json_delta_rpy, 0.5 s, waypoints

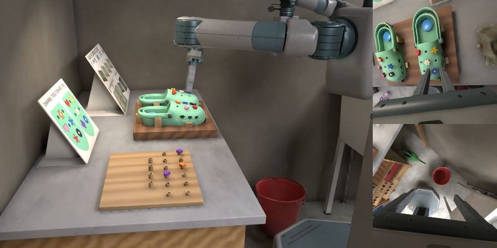R 507 -125 248, 0 0 -100, 0 -100 0, 128. L 626 349 113, -10 26 -96, 84 -49 -22, 30. Base. Camera -581 1276 501, 75 -57 -34, -60 -80 0

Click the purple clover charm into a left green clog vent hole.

{"right": {"position": {"x": 0.2, "y": -0.2, "z": -0.2}}, "left": {"position": {"x": -36.7, "y": 29.2, "z": 44.5}, "rotation": {"roll": -1.2, "pitch": -0.4, "yaw": 0.0}}, "base": {"forward": 0.1, "left": -0.1, "turn_left": 0.0}}
